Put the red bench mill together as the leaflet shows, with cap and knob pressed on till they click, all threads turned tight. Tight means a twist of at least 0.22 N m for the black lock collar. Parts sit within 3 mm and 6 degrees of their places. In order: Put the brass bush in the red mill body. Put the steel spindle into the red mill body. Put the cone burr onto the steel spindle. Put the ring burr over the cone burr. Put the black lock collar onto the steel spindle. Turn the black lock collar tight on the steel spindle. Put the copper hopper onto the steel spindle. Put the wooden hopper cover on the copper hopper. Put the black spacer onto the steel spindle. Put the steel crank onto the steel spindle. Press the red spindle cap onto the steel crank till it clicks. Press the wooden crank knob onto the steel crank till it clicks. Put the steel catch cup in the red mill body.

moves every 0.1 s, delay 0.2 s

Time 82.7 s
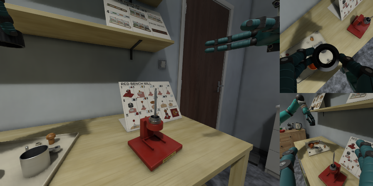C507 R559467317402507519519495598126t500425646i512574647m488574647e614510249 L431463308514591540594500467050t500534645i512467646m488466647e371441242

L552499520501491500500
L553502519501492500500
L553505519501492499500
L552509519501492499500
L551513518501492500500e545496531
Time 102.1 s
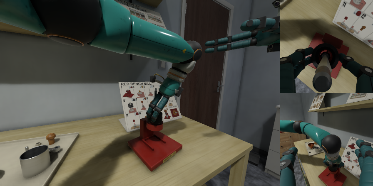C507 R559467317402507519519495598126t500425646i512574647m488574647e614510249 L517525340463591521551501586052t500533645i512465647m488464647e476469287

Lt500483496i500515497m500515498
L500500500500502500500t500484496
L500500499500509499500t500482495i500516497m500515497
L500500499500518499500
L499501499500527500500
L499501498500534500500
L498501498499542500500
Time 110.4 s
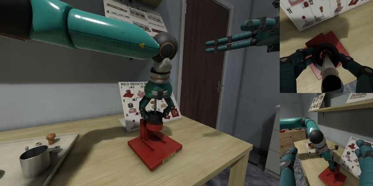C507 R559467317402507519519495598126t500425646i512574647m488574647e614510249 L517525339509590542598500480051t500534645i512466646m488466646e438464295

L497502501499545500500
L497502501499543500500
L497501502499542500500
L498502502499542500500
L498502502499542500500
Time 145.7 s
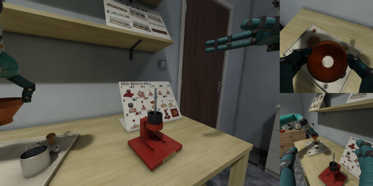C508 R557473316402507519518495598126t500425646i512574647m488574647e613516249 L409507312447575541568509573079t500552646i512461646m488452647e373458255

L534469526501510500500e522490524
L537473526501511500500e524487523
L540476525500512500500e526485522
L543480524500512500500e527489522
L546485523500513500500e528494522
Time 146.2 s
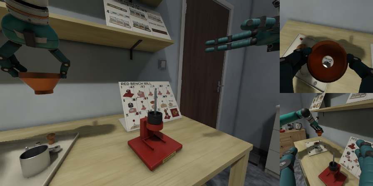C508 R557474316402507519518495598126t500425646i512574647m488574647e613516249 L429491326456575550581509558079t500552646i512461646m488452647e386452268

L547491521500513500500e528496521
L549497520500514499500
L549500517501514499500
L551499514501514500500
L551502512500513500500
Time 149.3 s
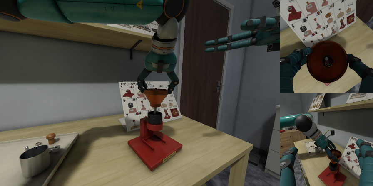C508 R557474316402507519518495598126t500425646i512574647m488574647e613516249 L515510339500576565599510488079t500552646i512461646m488452647e441464293

hold
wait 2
L499500500
L499502500
L499504500
L500505500
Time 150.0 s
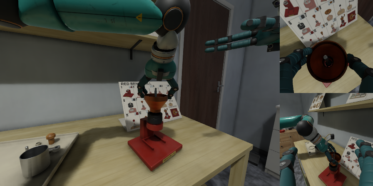C508 R557474316402507519518495598126t500425646i512574647m488574647e613516248 L515513339500576565599510488079t500552646i512461646m488452647e441465293

L500505500500500499500
L500504500
L500504500
L500504500
L500505500
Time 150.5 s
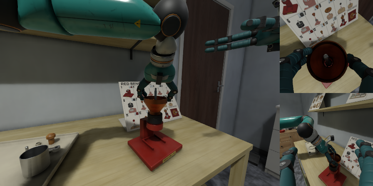C508 R557474316402507519518495598126t500425646i512574647m488574647e613516248 L515515339501576565599509488079t500552646i512461646m488452647e440467293

L500504499
L500503499
L500502500
hold
L500500500
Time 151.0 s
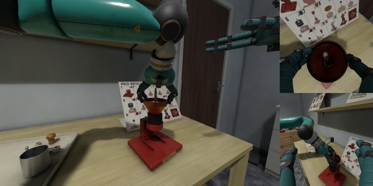C508 R557473316402507519518494598126t500425646i512574647m488574647e613516248 L515517339501576565599509488079t500552646i512461646m488452647e440468294

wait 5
Lt500494500i500503500m500508500
Lt500499500i500501500m500501500
Lt500501500i500499500m500499500
Lt500502500i500497500m500497500
Lt500503500i500495500m500497500
Lt500506500i500490500m500494500
Lt500509500i500482500m500490500
Lt500505500i500485500m500493500
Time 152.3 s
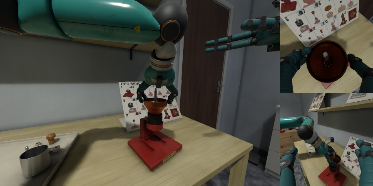C508 R557474316402507519518495598126t500425646i512574647m488574647e613516249 L515517339501576565599509488088t500556645i512456647m488448647e440468294

Lt500501500
hold
hold
hold
L500498498
L499493493
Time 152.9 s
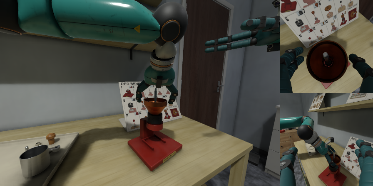C508 R557474316402507519518495598126t500425646i512574647m488574647e613516249 L515517339501576565599509488102t500560646i512441647m488441647e440468294

L497488487
L496484483
L496484483
L496487486
L498491490
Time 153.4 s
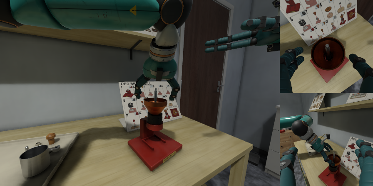C508 R557473316402507519518494598126t500425646i512574647m488574647e613516249 L514511332501576565599509488102t500560646i512441647m488441647e438463293

hold
L500499499
hold
hold
L491494499500498500500t500501500i500499500m500499500
L479488498501495500500
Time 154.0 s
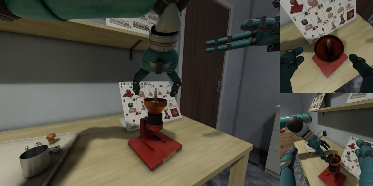C508 R557474316402507519518495598126t500425646i512574647m488574647e613516249 L513508330501576565599509488102t500560646i512441647m488441647e438462293

L464489496502491500500
L452492495502488500500i500499500
L445493495503486501500
L444493495503485501500e466491490
L444493494503485501500e466482486
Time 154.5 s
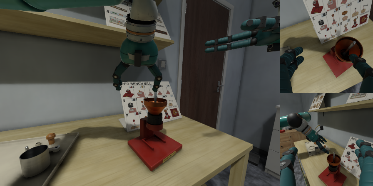C508 R557474316402507519518495598126t500425646i512574647m488574647e613516249 L495504328491574567600509503104t500561646i512440647m488440647e427459291

L444491494503485501500e466479483
L443492494502485501500e467479480
L443493494502485501500e467484479
L444495495502485502500e467494480
L443497495502485502500e467499479
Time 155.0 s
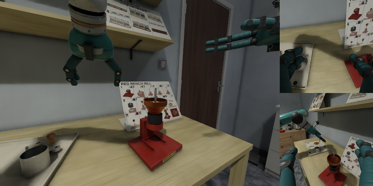C508 R557473316402507519518494598126t500425646i512574647m488574647e613516249 L460499324470570565594509534104t500561646i512440647m488440647e404449280

L443497495503485502500
L444501494503485502500
L444503494502485502500
L444507495502485502500
L444513495502485503500
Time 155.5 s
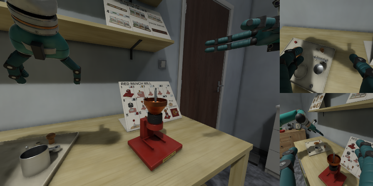C508 R557473316402507519518495598126t500425646i512574647m488574647e613516249 L428498320451566557580510559104t500561646i512440647m488440647e386450267

L446518495502486503500
L448521495502487502500e482507478
L449525495502487502500e485505480
L451529496502487502500e488509485
L454534496501488502500
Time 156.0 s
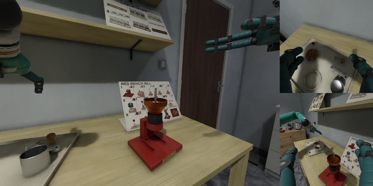C508 R557473316402507519518494598126t500425646i512574647m488574647e613516248 L398509317434561544561510578104t500561646i512440647m488440647e374454255

L458538496501489502500
L462542496502490502500
L465546497501491502500
L469547497501493502500
L473544497501494501500
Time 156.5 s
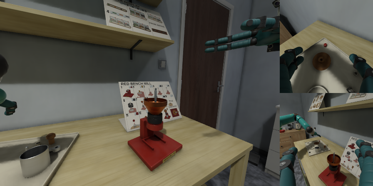C508 R557474316402507519518495598126t500425646i512574647m488574647e613516249 L377528315425558531545510589104t500561646i512440647m488440647e371460252

L477541497501494501500
L483536498500496501500e505515511
L489532499500497500500
L495525500
L499519499
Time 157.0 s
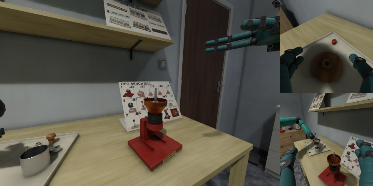C508 R557474316402507519518495598126t500425646i512574647m488574647e613516249 L363552313420556523534510594104t500561646i512440647m488440647e372472257

L500510499
hold
hold
hold
L500502501
L501504502
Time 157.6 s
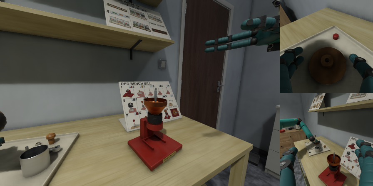C508 R557473316402507519518495598126t500425646i512574647m488574647e613516249 L363558313420556523534510594104t500561646i512440647m488440647e373475258

L501505501
L501505500
L501506500
L500506500
L500505500
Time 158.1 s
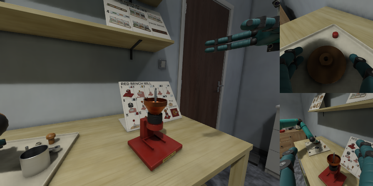C508 R557473316402507519518495598126t500425646i512574647m488574647e613516249 L363560314420556523534510594104t500561646i512440647m488440647e374477259

L500505500
L500505500
L500505500
L500500500
Lt500501500
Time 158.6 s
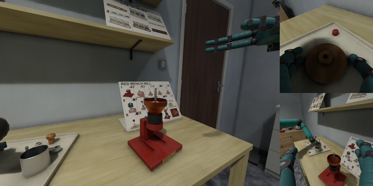C508 R558473316402507519518494598126t500425646i512574647m488574647e613516249 L363562314420556523534509594103t500561646i512440647m488440647e374478260

hold
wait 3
Lt500493500i500507500m500506500
Lt500488500i500512500m500512500
hold
Lt500499500i500501500m500501500
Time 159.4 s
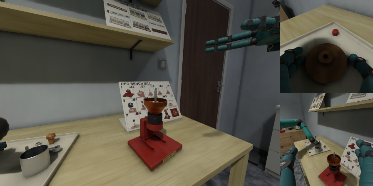C508 R557473316402507519518495598126t500425646i512574647m488574647e613516249 L363562314421556523534510594098t500558646i512443647m488443647e374478260

Lt500498501i500500501m500502501
hold
Lt500494500i500503500m500506500
Li500504500
Lm500506500
Lt500494500i500503500m500508500
hold
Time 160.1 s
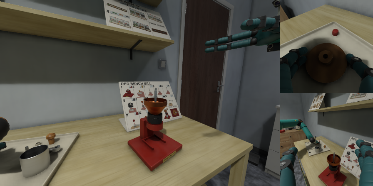C508 R557473316402507519518495598126t500425646i512574647m488574647e613516249 L363562314420556523534510594086t500552646i512452647m488447647e374478260

L500497500
L501490500t500494500i500502499
L505481502501502500500
L515476506500504500500
L526475511500506500500
L536476515500509500500
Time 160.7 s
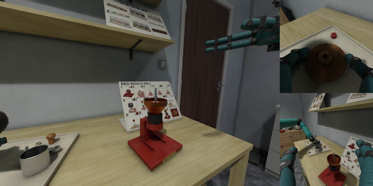C508 R557473316402507519518495598126t500425646i512574647m488574647e613516249 L365556314421556525536509593084t500552646i512455646m488447646e373475259

L543478517500511501500
L545480517500511501500t500499500i500497500m500501500
L546480517500511500500t500501500e515494518
L532486511500507500500
L512495504t500501500
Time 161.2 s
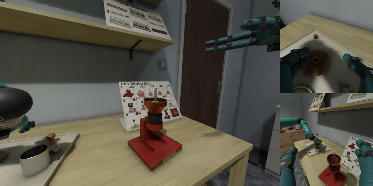C508 R557474316402507518518495598126t500425646i512574647m488574647e613516249 L389543324428556540554510584077t500547646i512454646m488453647e379471266

hold
hold
hold
hold
L489504495500496500500t500508500i500492500m500492500
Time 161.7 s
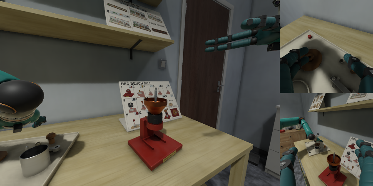C508 R557473316402507519518494598126t500425646i512574647m488574647e613516249 L393541325428556542556510583079t500548646i512453646m488453647e380470267

L477509490500491500500t500513500i500487500m500487500
L467513485500487500500
L464516483500485500500
L472520486500489500500
L483524491500493500500i500499500
L493523495
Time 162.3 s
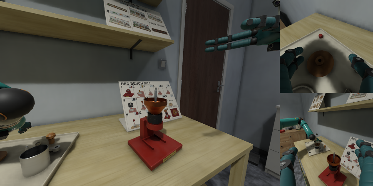C508 R557473316402507519518495598126t500425646i512574647m488574647e613516249 L378548318421556526538510592103t500561646i512440646m488440647e377474263

L498519499500499500500
L500511500
hold
hold
hold
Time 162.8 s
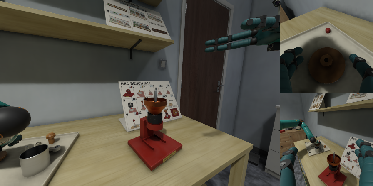C508 R557473316402507519518495598126t500425646i512574647m488574647e613516249 L375557316420556523534510594104t500561646i512440646m488440647e378478265

R500500500
L500502500
L500504501
L500506501
L500506500
L500506500
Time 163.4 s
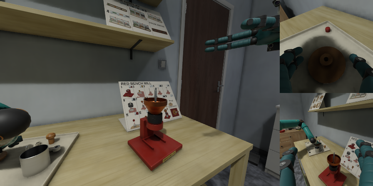C508 R557473316402507519518495598126t500425646i512574647m488574647e613516249 L375559317420556523534510594104t500561646i512440646m488440647e378479265

L500505500
L500505500
L499505500
L499506500
L500506500
